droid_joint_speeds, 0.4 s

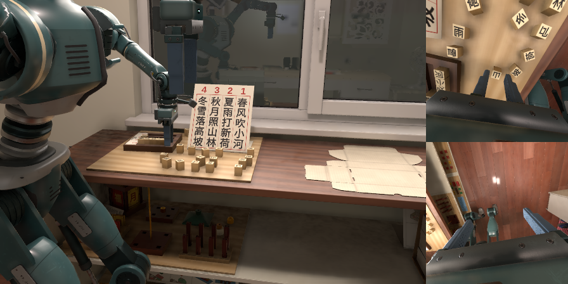R joints -26 134 39 109 -52 82 -140, 401 -262 391, 0 0 -100, 0 -100 0, 110. L joints 81 105 -116 133 -114 64 33, 215 404 88, -1 0 -100, 1 -100 0, 33. Torso joints 380. Base. Camera 523 -895 478, -11 95 -28, 99 12 0

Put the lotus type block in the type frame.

[0.00, 0.00, 0.00, 0.00, 0.00, 0.00, 0.00, 0.00, -0.16, -0.48, 0.17, 0.00, -0.04, 0.05, -1.27, 0.70, 0.000, 0.000, 0.000, 0.000]
